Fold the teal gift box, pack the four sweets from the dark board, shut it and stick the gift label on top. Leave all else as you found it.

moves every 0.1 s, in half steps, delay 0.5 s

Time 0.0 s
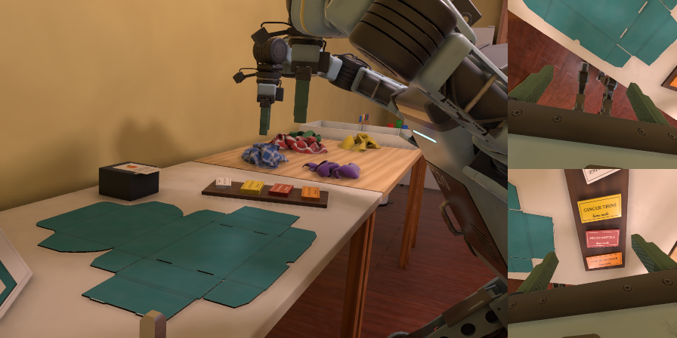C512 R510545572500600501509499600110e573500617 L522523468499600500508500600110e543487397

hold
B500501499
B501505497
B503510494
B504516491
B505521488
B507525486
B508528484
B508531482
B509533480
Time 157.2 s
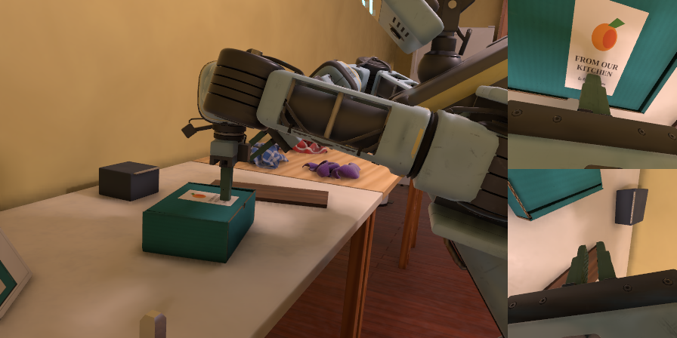C512 R499554528433570525431429514014e580502577 L488570490499600501520499598000e497509414

L480484410505500497500
L480484410505500497500
L482484410506500499500e503492404
L482482410504500499500
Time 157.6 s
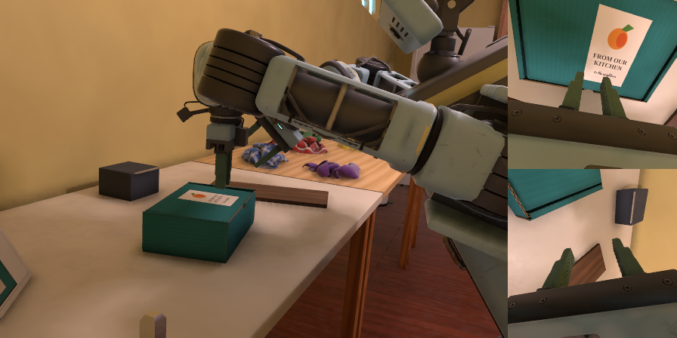C512 R499554528433570525431429514060e580502577 L487560482500600503520497598034e495503405

L480482410504500499500
L481486416503500497500
L489492447503500497500
hold
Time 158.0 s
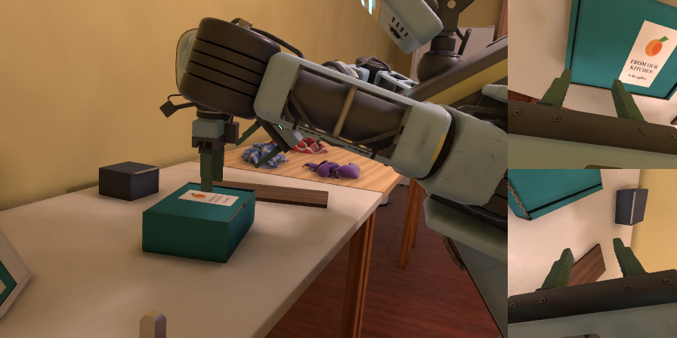C512 R499554528433570525431429514060e580502577 L483556463501600507520493598061e493502384

hold
hold
L500500500
hold
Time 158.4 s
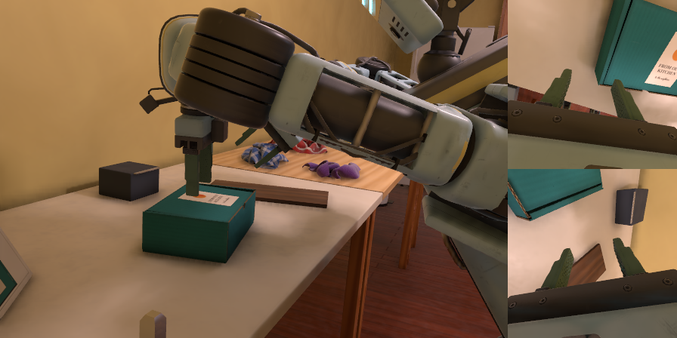C512 R499554528433570525431429514060e580502577 L479553444502599511520489597061e495502364

hold
hold
hold
hold
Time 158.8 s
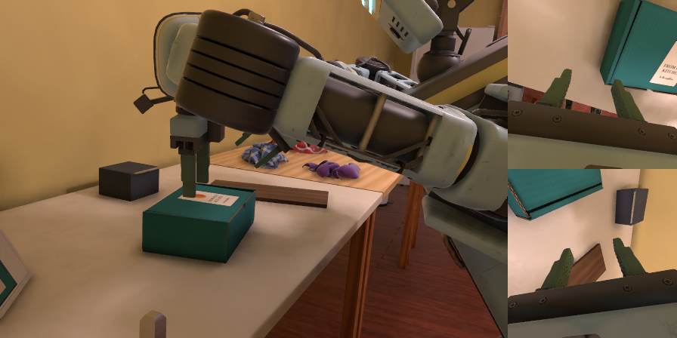C512 R499554529433570525431429514060e580502577 L478552442502599511520488597061e496503362

hold
hold
hold
hold
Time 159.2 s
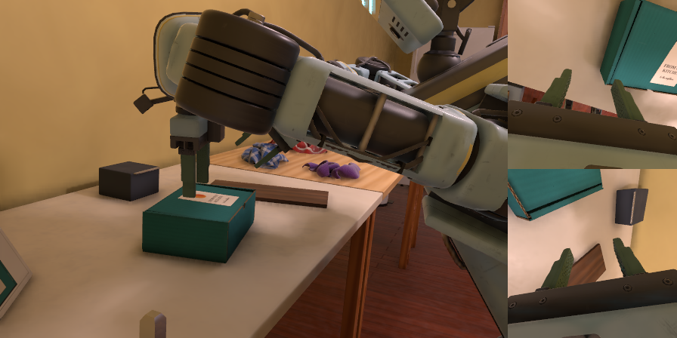C512 R499554528433570525431429514060e580502577 L478552442502599511520488597061e496503362

hold
hold
hold
hold
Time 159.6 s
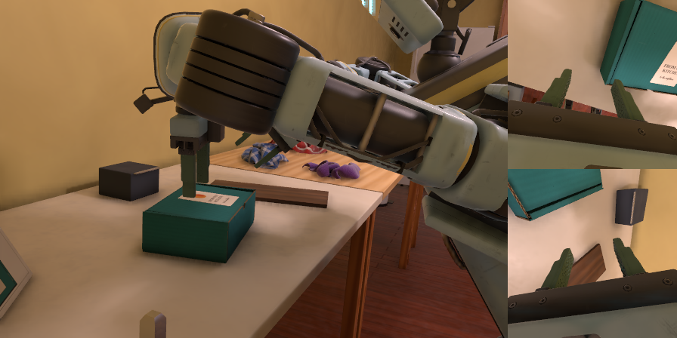C512 R499554528433570525431429514060e580502577 L478552442502599511520488597061e496503362

done
